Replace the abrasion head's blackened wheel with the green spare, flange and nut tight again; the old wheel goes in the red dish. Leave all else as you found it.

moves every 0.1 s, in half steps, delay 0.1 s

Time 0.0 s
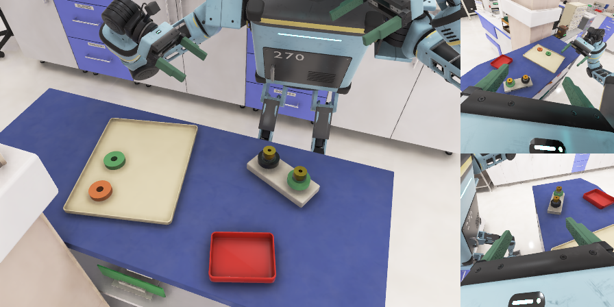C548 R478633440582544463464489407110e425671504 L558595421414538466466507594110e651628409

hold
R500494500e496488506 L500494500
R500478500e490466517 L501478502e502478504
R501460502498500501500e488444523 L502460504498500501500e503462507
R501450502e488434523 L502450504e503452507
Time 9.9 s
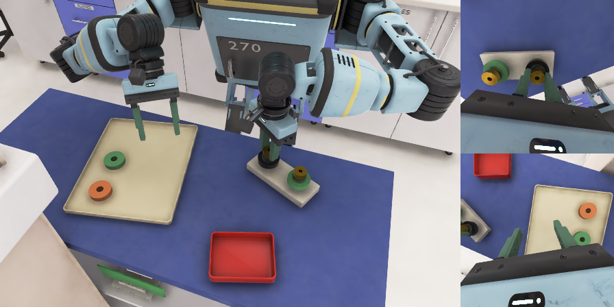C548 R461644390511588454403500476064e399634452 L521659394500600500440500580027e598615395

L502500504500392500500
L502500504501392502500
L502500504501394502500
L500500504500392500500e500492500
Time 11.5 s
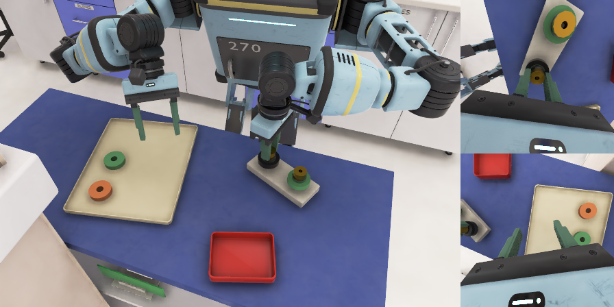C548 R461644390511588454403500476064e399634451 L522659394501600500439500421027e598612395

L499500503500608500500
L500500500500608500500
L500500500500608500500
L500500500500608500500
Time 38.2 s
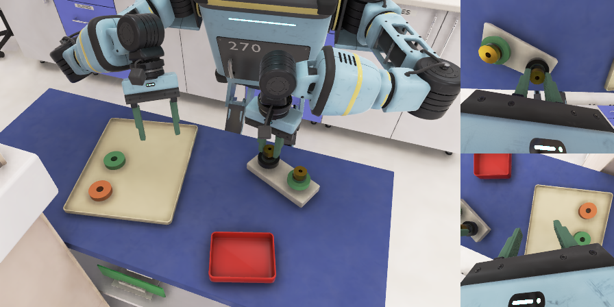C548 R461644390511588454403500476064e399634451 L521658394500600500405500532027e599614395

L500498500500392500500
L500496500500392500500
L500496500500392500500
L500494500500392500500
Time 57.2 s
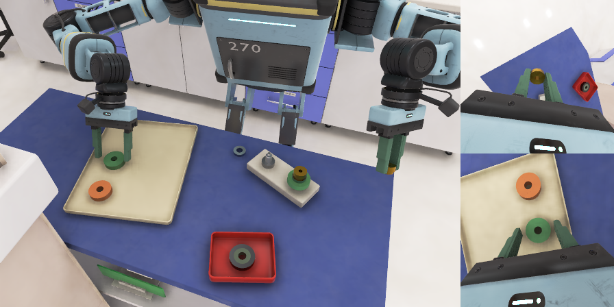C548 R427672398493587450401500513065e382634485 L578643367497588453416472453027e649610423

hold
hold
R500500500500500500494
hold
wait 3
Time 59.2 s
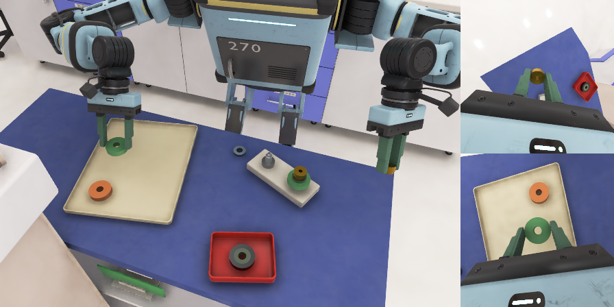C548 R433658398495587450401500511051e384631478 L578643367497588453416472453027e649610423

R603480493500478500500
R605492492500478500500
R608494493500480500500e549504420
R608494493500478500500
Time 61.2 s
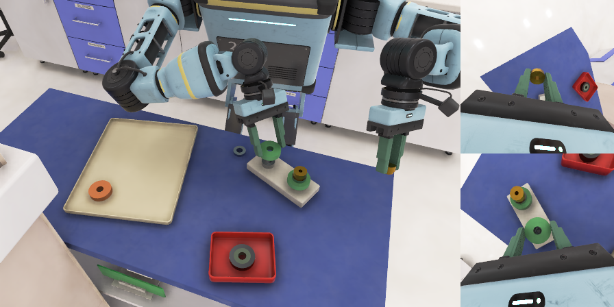C548 R523657393524586456412500452051e438636426 L578643367497588453416472453027e649610423

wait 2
R498502501
R498506501
R501510502
R501512502
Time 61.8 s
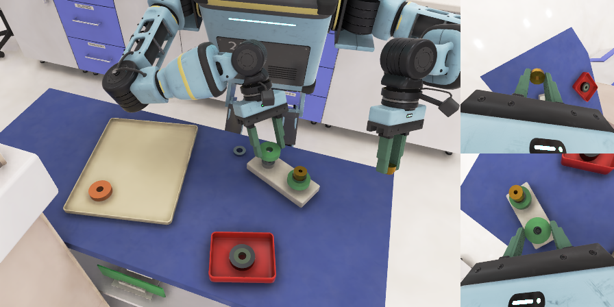C548 R523658393524587456412500452051e438636426 L578643367497588453416472453027e649610423

R500512500
R500512500
R500510500
R500510500
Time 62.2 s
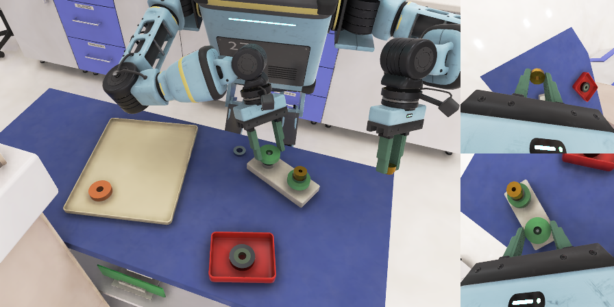C548 R523661393524587456412500452051e437638427 L578643367497588453416472453027e649610423

R500512500
R500512500e496498500
R500510500e496498500
R500510500
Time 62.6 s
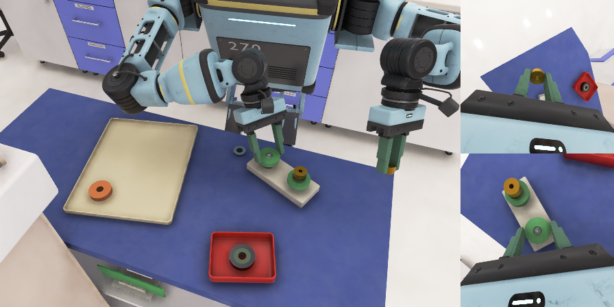C548 R523663393524587456412500452051e437639427 L578643367497588453416472453027e649610423

R500512500
R498510501
hold
hold
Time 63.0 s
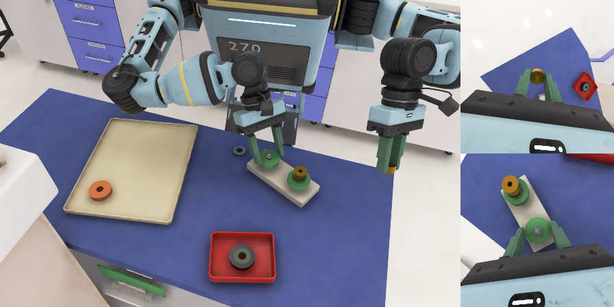C548 R523665393524586456412500452051e436640427 L578643367497588453416472453027e649610423

R500500500500500500500
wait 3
R500500500500500500514
R500500500500500500513
hold
hold
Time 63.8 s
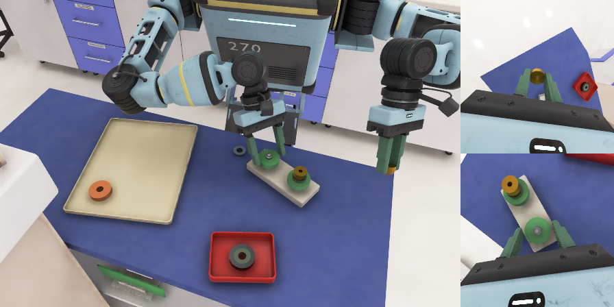C548 R523665393525586456412500452064e436640427 L578643367497588453416472453027e649610423

R500498500
R500488500501500502500
R498474501
R492454508
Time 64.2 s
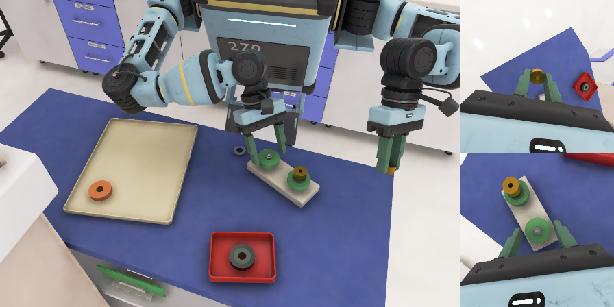C548 R523663393524587456412500452064e437639427 L578643367497588453416472453027e649610423

R480446519
R457468538497500499500
R439500550497500497500
R436530554
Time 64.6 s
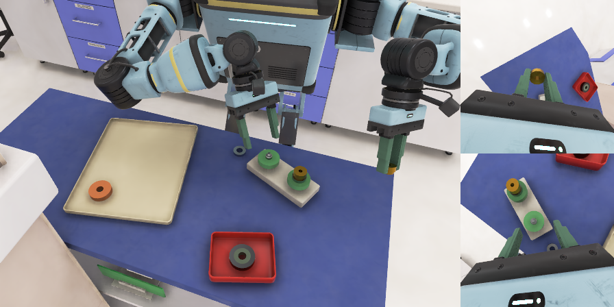C548 R515656400525586455412500452064e429636429 L578643367497588453416472453027e649610423

R445546545497500499500
R467548529
R485538515
R493522505
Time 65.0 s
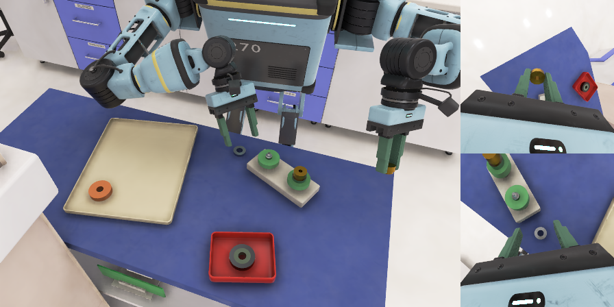C548 R506665407525585453412500452064e419643436 L578643367497588453416472453027e649610423

R496510502
hold
R501502502
hold
hold
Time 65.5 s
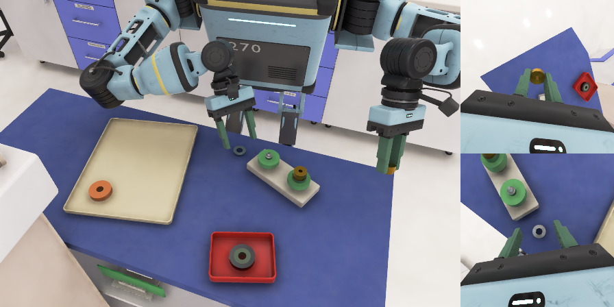C548 R506666408525585454412500452064e419643437 L578643367497588453416472453027e649610423

R500502500500500500494
R500510500
R500520500500500500494
R500528500500500500494
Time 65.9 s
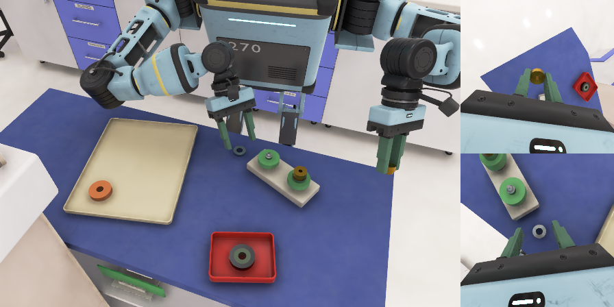C548 R506668408525585454412500452054e419645438 L578643367497588453416472453027e649610423

R500532500500500500494
R500528500500500500494
R500518500
R500510500
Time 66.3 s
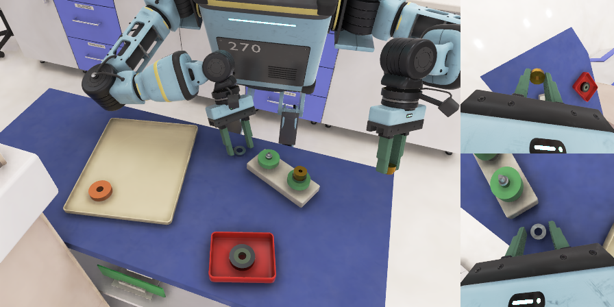C548 R506674408525585454412500452046e418647439 L578643367497588453416472453027e649610423

hold
hold
hold
R500500500500500500494
hold
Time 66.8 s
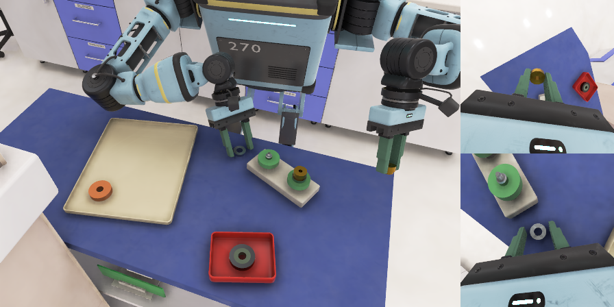C548 R506674408525585454412500452046e418648440 L578643367497588453416472453027e649610423

R500500500500500500494
hold
R500498500500500500494
hold
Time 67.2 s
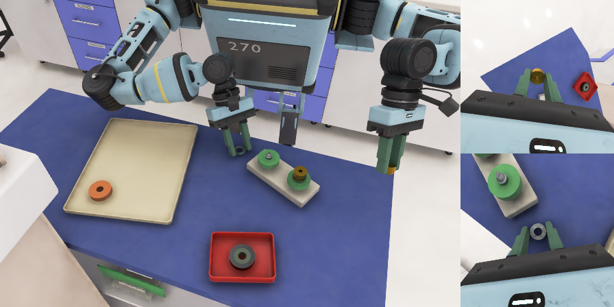C548 R506674408525585454412500452034e418648440 L578643367497588453416472453027e649610423

R500500500500500500494
hold
R500500500500500500494
hold
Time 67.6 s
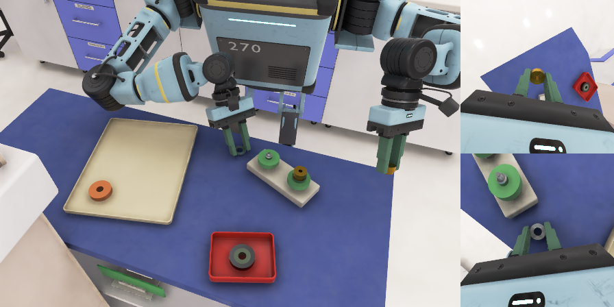C548 R506674408525585454412500452029e418648440 L578643367497588453416472453027e649610423

R500492500
R500476500
R501452502
R501430502e507454475
R511420491
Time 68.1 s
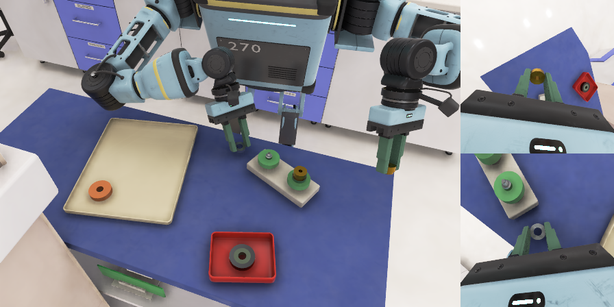C548 R506667408525585454412500452029e419642437 L578643367497588453416472453027e649610423

R532422473
R552444454
R565478439
R563506443
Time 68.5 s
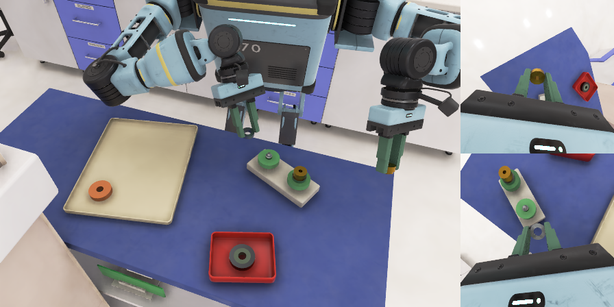C548 R514653401525585454412500452029e431634428 L578643367497588453416472453027e649610423

R545522459
R527522476
R511516489
R505506496
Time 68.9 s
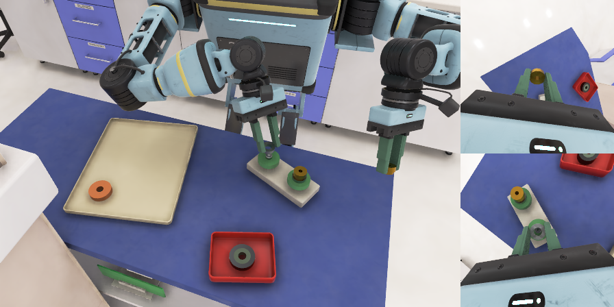C548 R523657393525585454412500452029e437636426 L578643367497588453416472453027e649610423

R502502499
hold
hold
R500504500
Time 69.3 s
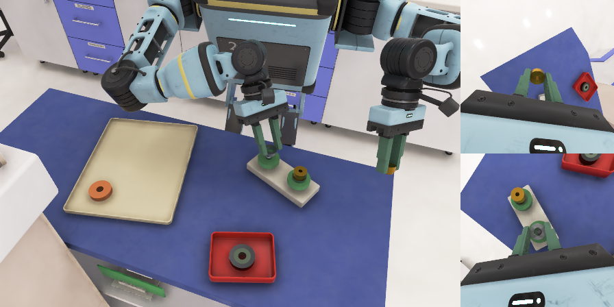C548 R524657393525585454412500452029e437636426 L578643367497588453416472453027e649610423

R500508500
R500510500
R500510500
R500512500
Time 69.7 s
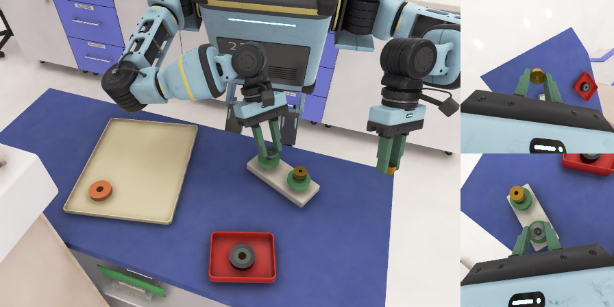C548 R524659392525585454412500452029e437637426 L578643367497588453416472453027e649610423

R500512500
R500512500
R500512500
R500514500
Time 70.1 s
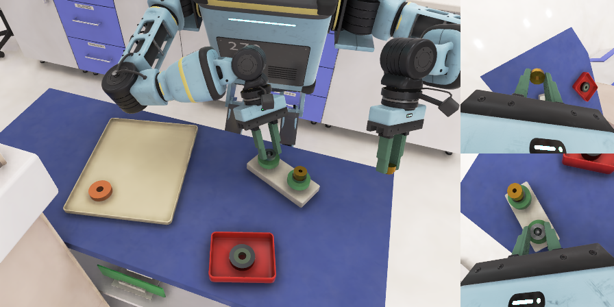C548 R523661393525585454412500452029e437638427 L578642367497588453416472453027e649610423

hold
hold
R500500500
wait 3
R500500500500500500519
hold
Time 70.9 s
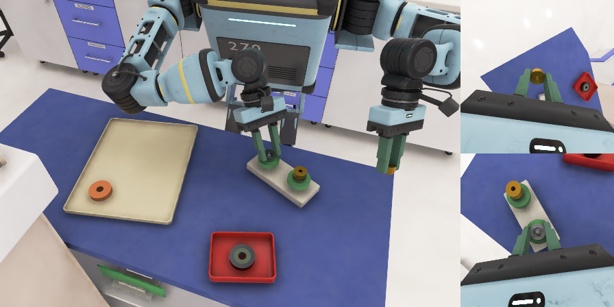C548 R524662393525585454412500452029e436639427 L578643367497588453416472453027e649610423

hold
hold
R500498500
R500486500
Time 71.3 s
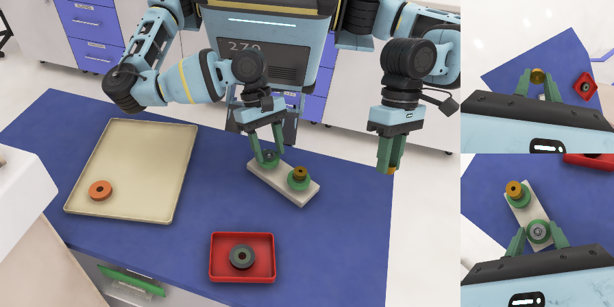C548 R524662393525585454412500452048e436639427 L578643367497588453416472453027e649610423

R500470500
R493450499
R480436500 L498500501
R449444498503506501500 L486502508504498500500
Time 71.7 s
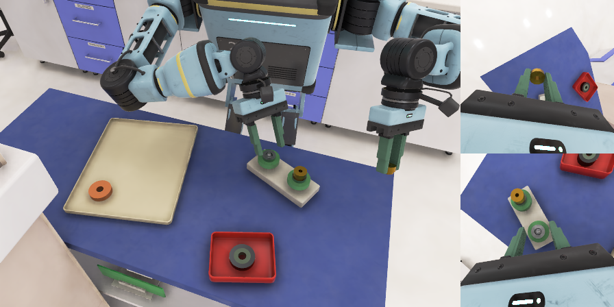C548 R522654392525585453412500452048e437636426 L578643367497588453416472453027e649610423

R416466497504510500500 L470504515507492501500
R396482496504512500500 L447506525513486501500
R394490497503512501500 L427508533519482503500
R396492496503512501500 L413508541522478506500
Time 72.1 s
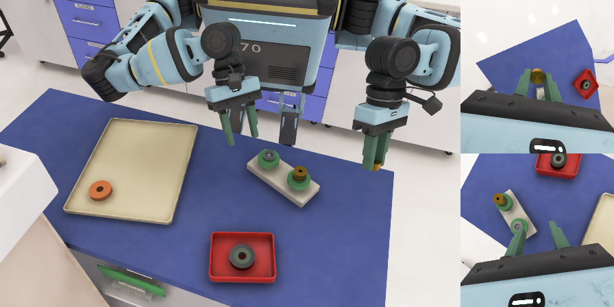C548 R501647391521586454409500460048e421631432 L567644372500592462421476443027e640609415

R397492498503512503500 L407510546524476505500e416484440
R395492499503512503500 L405510547526476504500
R394492497504512500500 L402510546526474504500
R403494496504512500500 L401512549526474504500
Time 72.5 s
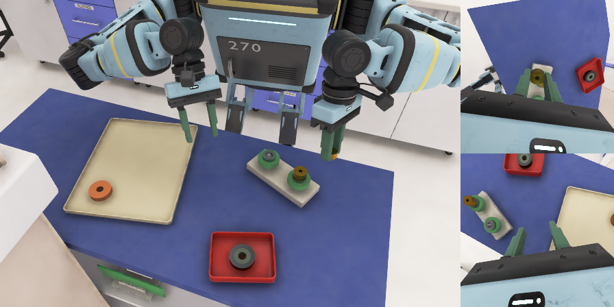C548 R479645391516588454405500468048e406630443 L547646382502598480434486426027e621607402

R412492496503512501500 L401510549524476505500
R433494500501508502500 L409520546524476505500e419504474
R454498500501506502500 L417530540522478506500
R478498499 L440538528515486504500
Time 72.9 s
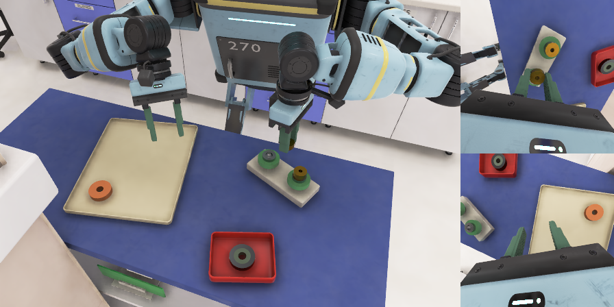C548 R464644390513588454404500474048e399630450 L529649391502600496448497415027e606607397

L464542518
R500500500 L486532508
L496514502
L500504500
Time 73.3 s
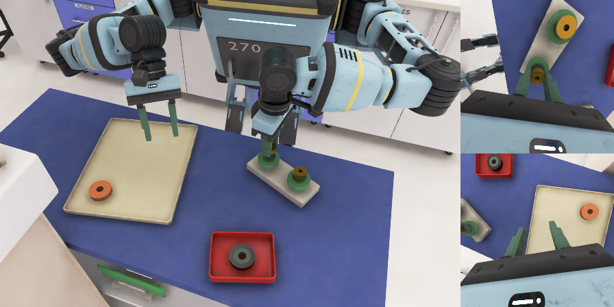C548 R463644390512588455403500475048e397630452 L522657394500600500451500413027e598612395

hold
hold
L500500500
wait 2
L499502498
L499506498
L500508500
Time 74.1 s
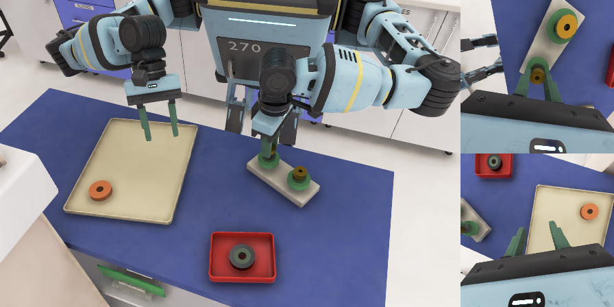C548 R463644390512588455403500475048e397630452 L521657394500600500451500413027e598612395

L500506500
L500504500
L500504500498508501500
L500504500498544501500
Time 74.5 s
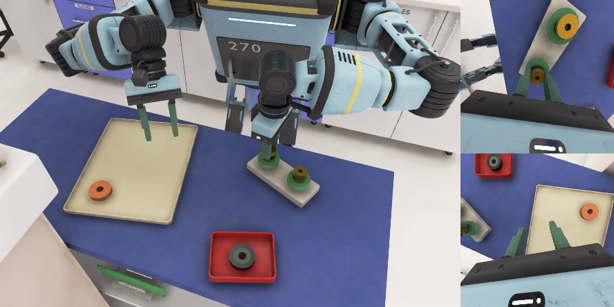C548 R463644390512588455403500475048e397630452 L521658394500600500451500413027e598613395

L500504500500584500500
L500504500500604500500
L500504500500610500500
L498504501499608498500
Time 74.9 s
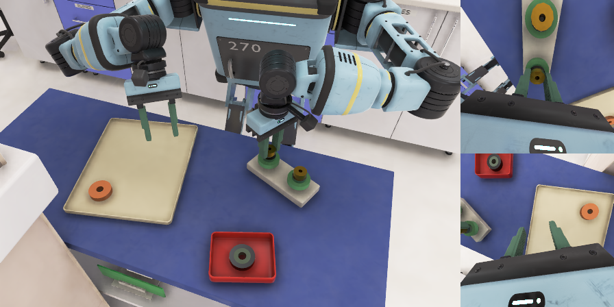C548 R463644390512588455403500475048e397630452 L521658394500600500414500448027e599614395

L498504501499610498500
L498504501500610500500
L497504499500608500500
L497506499499610498500
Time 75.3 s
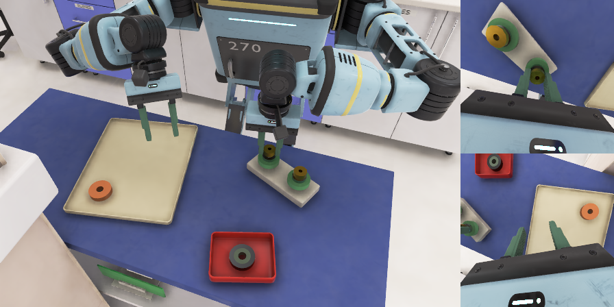C548 R463644390512588455403500475048e397630452 L521658394500600500406500535027e598615395

L497506499499610498500
L499504498499610498500e500498500
L500504500499608498500
L500504500499608498500
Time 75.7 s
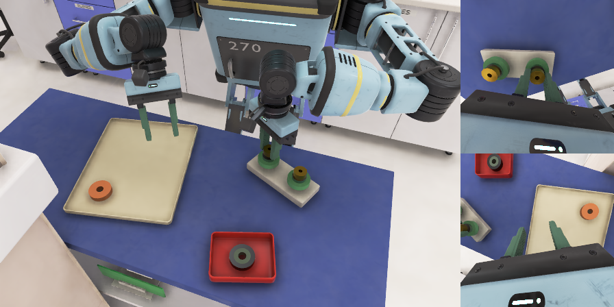C548 R463644390512588455403500475048e397630452 L521659394500600500461500592027e598615395

L498504501499610498500
L498504501499608498500
L498504501499610498500
L498506501499610498500
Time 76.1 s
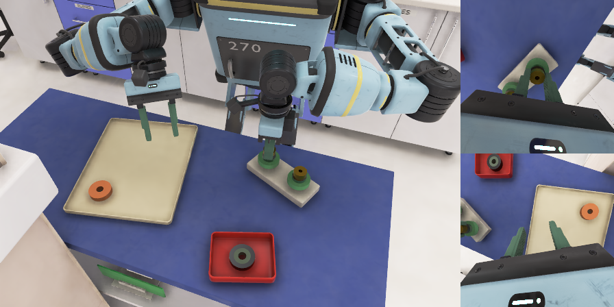C548 R463644390512588455403500475048e397630452 L521659394500600500530500596027e598616395

L498506501499610498500
L498506501501608497500
L498504501501608497500
L498504501502608499500
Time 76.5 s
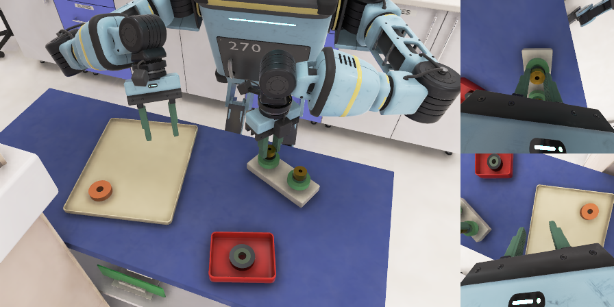C548 R463644390512588455403500475048e397630452 L521659394500600500590500544027e598616395

L498502501500610500500
L498500501499610498500e502496499
L498500501499610498500
L498498501499610498500
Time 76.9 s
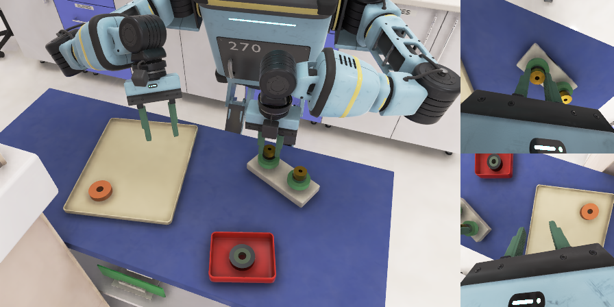C548 R463644390512588455403500475048e397630452 L521659394500600500590500457027e598616395

L500496500499602498500
R500500500 L500496500499564498500
L498496501499524498500
hold
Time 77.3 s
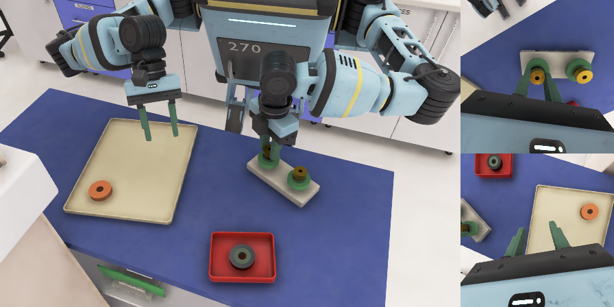C548 R463644390512588455403500475048e397630452 L521659394499600500553500415027e598617395

hold
L500500500500500500500
hold
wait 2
L498498501500496500514
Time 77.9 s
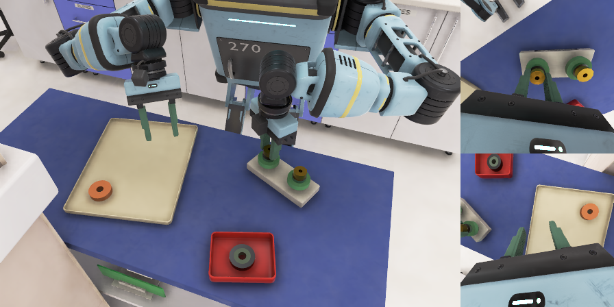C548 R463644390512588455403500475048e397630452 L521659394500600500551500414027e598617395

L498498501500486500510
L500498500500454500500
L502500499500420500500
L500500500500400500500
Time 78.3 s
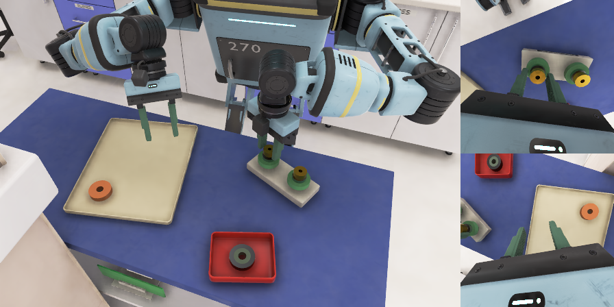C548 R463644390512588455403500475048e397630452 L521658394500600500576500435037e598617395

L500500500500394500500
L500500500500392500500
L500502500500394500500e500492500
L500502500498392501500
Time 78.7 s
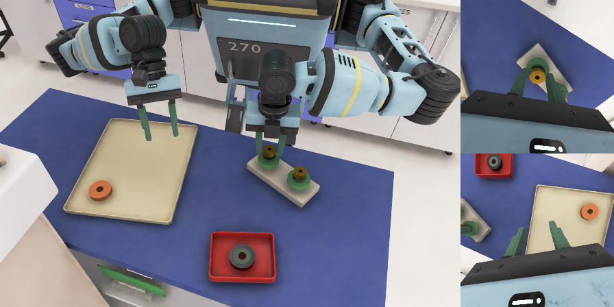C548 R463644390512588455403500475048e397630452 L521658394500600500600500499037e598617395

L500500500499392503500
L500500500501392502500
L500500500500392500500
L500500500500392500500
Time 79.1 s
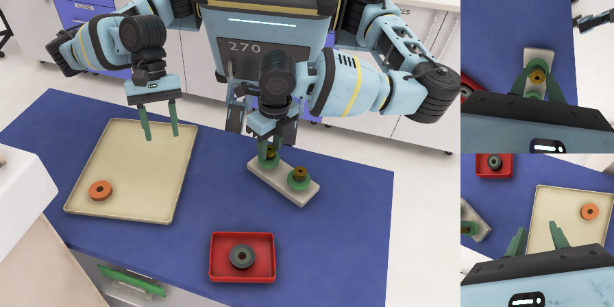C548 R463644390512588455403500475048e397630452 L521659394500600500570500572037e598616395

L500500500498392501500e504492500
L500500500498394501500
L500500500500392500500
L500500500501392502500
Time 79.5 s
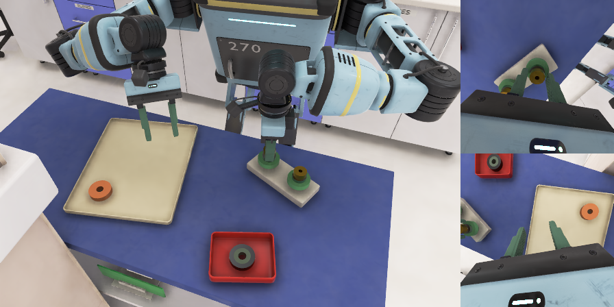C548 R463644390512588455403500475048e397630452 L521658394500600500497500600037e598615395

L500500500499392503500
L500500500498392501500e500494500
L500500500500392500500
L500500500501394502500
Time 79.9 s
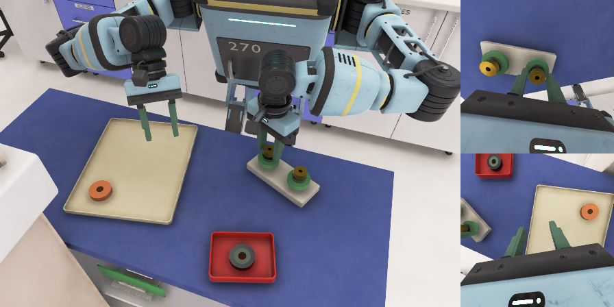C548 R463644390512588455403500475048e397630452 L521658394500600500419500559037e598615395

L500500500501394502500
L500500500500392500500e500492500
L500500500500392500500
L500500500500392500500
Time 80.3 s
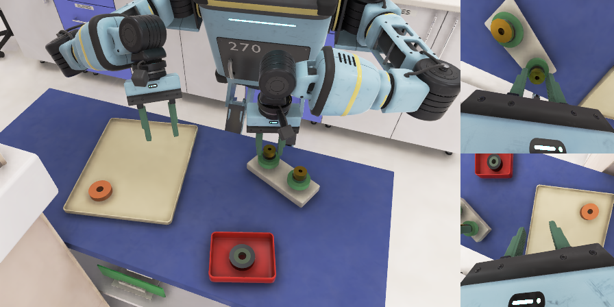C548 R463644390512588455403500475048e397630452 L521659394500600500400500492037e598614395

L501500502500392500500
L500500500500392500500
L500500500500400500500e500492500
L500500500500438500500
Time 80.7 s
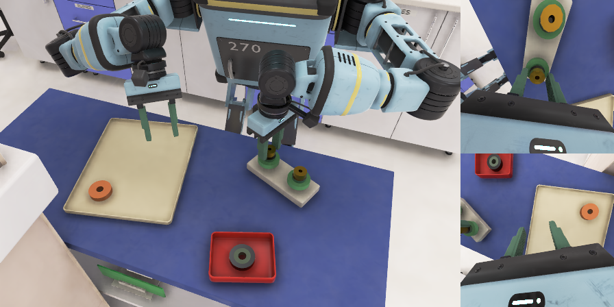C548 R463644390512588455403500475048e397630452 L521659394500600500436500423037e598614395

L500500500498478501500
hold
L500500500500500500500
L500500500502500499493
